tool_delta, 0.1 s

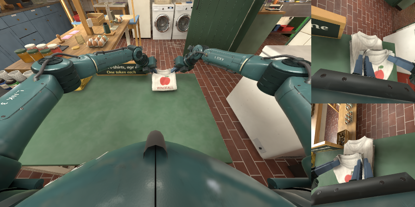R 116 378 592, -46 76 46, 89 40 23, 7. L -9 379 589, 44 77 46, 90 -38 -21, 6. Base. Head 0 50. Camera 462, 0 77 64, 100 0 0

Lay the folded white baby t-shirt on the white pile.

R518507513501502498499 L517492513498503501501 B500500500
